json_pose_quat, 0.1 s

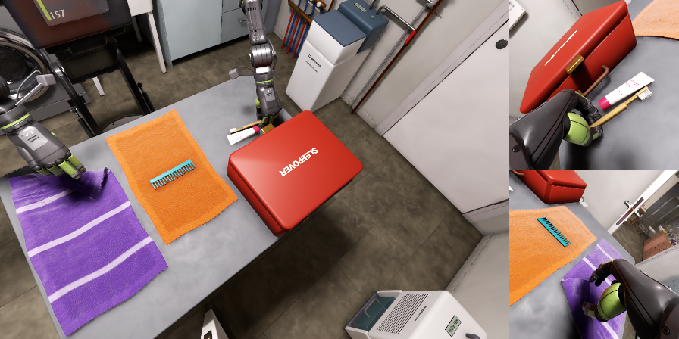R 422 -215 100, 0 1 -100, 98 18 0, 40, tips 15 19 124, 24 75 125, 7 74 125, -10 40 66, -21 39 60. L 537 354 15, 0 0 -100, -98 20 0, 6, tips 15 -34 124, 23 -55 125, 6 -55 126, -10 -40 61, -21 -40 55. Base. Camera 890 -112 737, -26 39 -88, 62 77 16
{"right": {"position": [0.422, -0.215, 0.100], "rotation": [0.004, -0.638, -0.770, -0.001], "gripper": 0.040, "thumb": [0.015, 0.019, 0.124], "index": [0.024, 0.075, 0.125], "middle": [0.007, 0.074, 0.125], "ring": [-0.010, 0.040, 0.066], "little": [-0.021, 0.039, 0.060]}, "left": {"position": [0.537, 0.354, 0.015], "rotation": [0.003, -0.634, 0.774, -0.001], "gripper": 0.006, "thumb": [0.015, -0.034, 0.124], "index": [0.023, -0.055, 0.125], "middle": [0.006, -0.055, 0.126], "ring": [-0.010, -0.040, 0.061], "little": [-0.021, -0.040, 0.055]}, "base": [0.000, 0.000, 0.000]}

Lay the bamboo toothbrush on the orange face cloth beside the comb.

{"right": {"middle": [0.006, 0.074, 0.125]}, "left": {"position": [0.537, 0.355, 0.016], "rotation": [0.002, -0.634, 0.773, -0.001], "gripper": 0.000, "thumb": [0.017, -0.051, 0.119], "index": [0.022, -0.047, 0.122], "middle": [0.006, -0.046, 0.122], "ring": [-0.010, -0.040, 0.059], "little": [-0.021, -0.039, 0.055]}}
